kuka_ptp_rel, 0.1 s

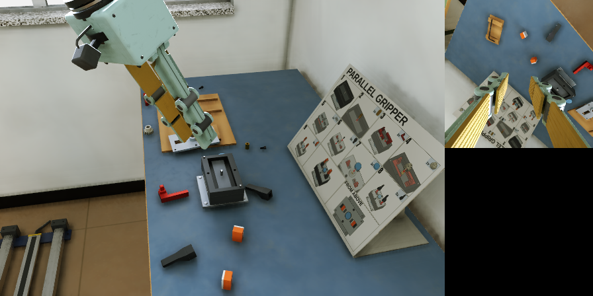R joints -1 22 135 14 -4 131, 687 12 351, 44 0 -90, -54 80 -26, 44. Torso joints 223. Camera 628 -513 710, 16 78 -60, 98 -20 1

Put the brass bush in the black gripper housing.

PTP_REL {A1 -2.38, A2 0.67, A3 -2.04, A4 -3.95, A5 1.58, A6 5.72}
GRIP(26.1)
